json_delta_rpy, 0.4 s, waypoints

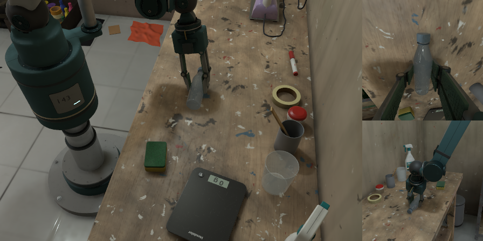R 477 410 38, 32 -4 -94, 69 69 21, 50. Camera 1191 -109 893, -54 34 -77, 55 83 -2

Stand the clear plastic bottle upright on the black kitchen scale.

{"arm": {"position": {"x": 10.9, "y": -6.6, "z": 70.4}, "rotation": {"roll": 2.6, "pitch": 0.2, "yaw": -1.6}, "grip": 0.29}}
